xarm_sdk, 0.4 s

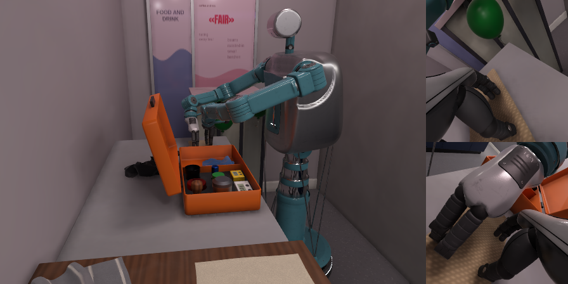R 496 -113 823, 0 0 -100, 1 100 0, 62, tips 15 9 125, 21 85 125, 4 85 125. L 421 -114 823, 0 0 -100, 0 100 0, 62, tips 15 -8 125, 21 -85 126, 4 -85 125. Base. Camera 620 1407 1340, -13 -94 -31, -99 14 0
right.set_servo_cartesian([496.1, -113.2, 822.7, -179.9, -0.1, 179.6])
right.set_gripper_position(545)
right.move_thumb(14.9, 8.7, 124.7)
right.move_index(21.1, 85.2, 125.2)
right.move_middle(4.2, 85.4, 125.2)
left.set_servo_cartesian([421.0, -113.7, 823.1, 179.8, 0.0, -179.8])
left.set_gripper_position(547)
left.move_thumb(15.1, -8.4, 124.5)
left.move_index(21.0, -84.9, 125.6)
left.move_middle(4.1, -85.4, 125.3)
base.move(0.0, 0.0, 0.0)

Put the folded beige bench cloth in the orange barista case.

right.set_servo_cartesian([496.2, -113.2, 816.2, -179.8, -0.2, 179.6])
right.set_gripper_position(549)
right.move_thumb(15.0, 7.8, 124.6)
right.move_index(21.0, 85.4, 125.2)
right.move_middle(4.3, 85.6, 125.2)
left.set_servo_cartesian([421.1, -113.7, 817.6, 179.8, 0.0, -179.8])
left.move_thumb(15.2, -8.1, 124.5)
left.move_index(21.0, -85.1, 125.6)
left.move_middle(4.2, -85.0, 125.3)
